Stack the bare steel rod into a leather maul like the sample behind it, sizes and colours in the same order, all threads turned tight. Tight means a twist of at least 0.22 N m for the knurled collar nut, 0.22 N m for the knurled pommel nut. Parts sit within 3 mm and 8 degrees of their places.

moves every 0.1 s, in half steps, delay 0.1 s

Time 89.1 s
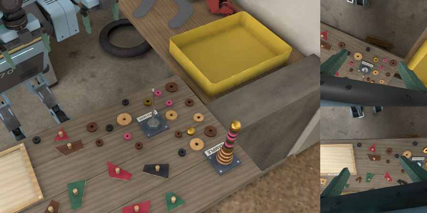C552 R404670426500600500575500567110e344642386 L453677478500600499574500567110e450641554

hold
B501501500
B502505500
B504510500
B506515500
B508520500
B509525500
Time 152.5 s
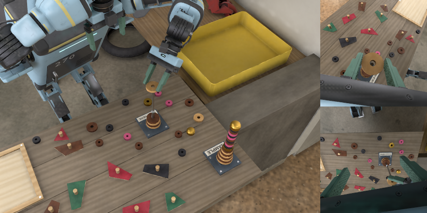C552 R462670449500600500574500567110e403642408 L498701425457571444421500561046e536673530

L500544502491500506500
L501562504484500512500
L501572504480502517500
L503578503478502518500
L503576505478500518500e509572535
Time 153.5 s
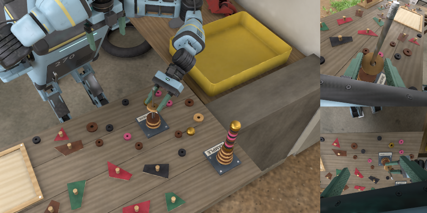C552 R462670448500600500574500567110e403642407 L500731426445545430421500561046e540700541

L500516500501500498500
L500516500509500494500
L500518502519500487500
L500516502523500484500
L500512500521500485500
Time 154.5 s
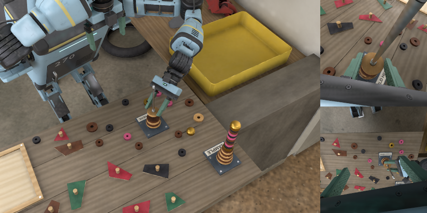C552 R462670448500600500574500567110e403642407 L499737426452562438421500561046e540694535

L500498500
L500502500501500498500
L497520497510500491500
L494538493519500485500e494472460
L497536495516500488500e494478467
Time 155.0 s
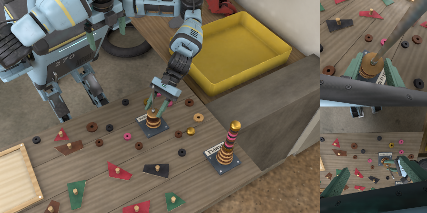C552 R462670449500600500574500567110e403642407 L499741425455568442421500561046e539691531

L500524498
L500514502
hold
hold
L499506502502500500514
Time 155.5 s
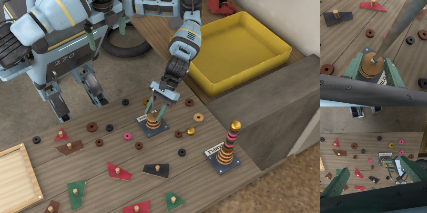C552 R462670448500600500574500567110e402641407 L499744425457571444421500561046e539690529

hold
hold
hold
L502502501
L512494514
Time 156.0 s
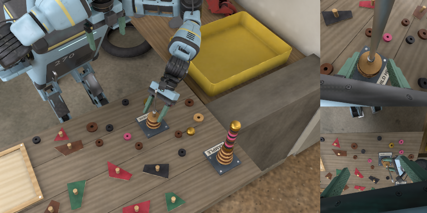C552 R462670449500600500574500567110e402641407 L499744425457571444421500561060e539690529

L521484528500502500500
L525478533
L518478533500504502497
L491478537500508502500
L462478546500512500500
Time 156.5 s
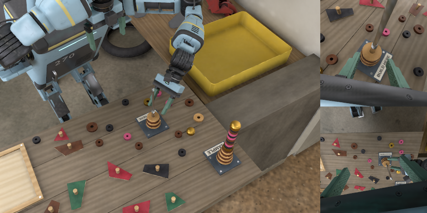C552 R462670449500600500574500567110e402641407 L502740434455571446423500564057e540690538

L435478555500516500500e500480533
L417478557500516500500e498478523
L408480554500516500500
L406482546500518500500
L405488532502518501500
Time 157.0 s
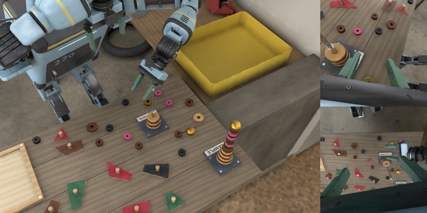C552 R462670449500600500574500567110e402641407 L480734448448571453433500575057e539686544

L406494511500518502500
Re500500502 L406502488500520500500e493484423
L411508466500520500500e488486402
L419514446500518500500e480494387
L427520431500516500500
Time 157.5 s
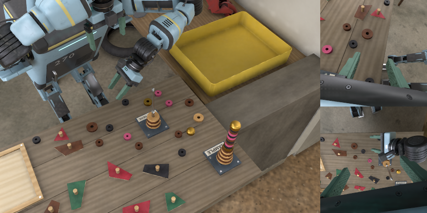C552 R462670448500600500574500567110e402641407 L456735443440571463447500585057e537683522

L432526424500516500500
L436532425500516500500
L447536437500516500500
L462536454498512500500
L479532474498508500500
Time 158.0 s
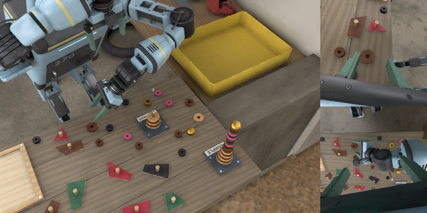C552 R462670448500600500574500567110e402641407 L441743426436571472460500592057e527691497

L493524487498506500500e490516484
L499512496
L500504500500500500500
hold
hold
Re501510504 L492516494
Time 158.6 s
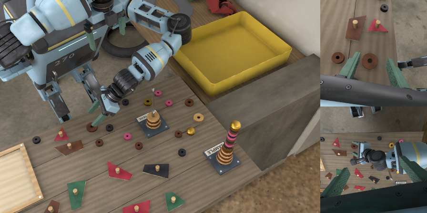C552 R462670448500600500574500567110e402641407 L440747424435571473462500593057e525693495

L485534487
L485542487
L491534490
L496532499
L500522500
